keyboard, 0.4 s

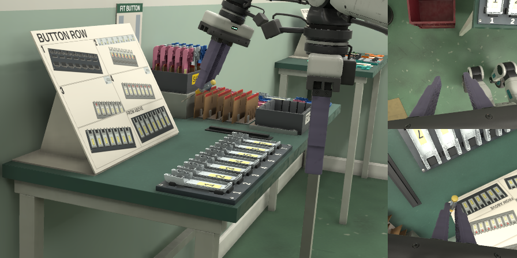R 39 240 1541, -32 95 1, -76 -25 -60, 12. L 201 257 953, 0 100 0, 18 0 98, 51. Base. Camera 379, 1 22 97, 100 -6 0

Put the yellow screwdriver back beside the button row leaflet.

R> a30 w55 i20 q13 j11 x12
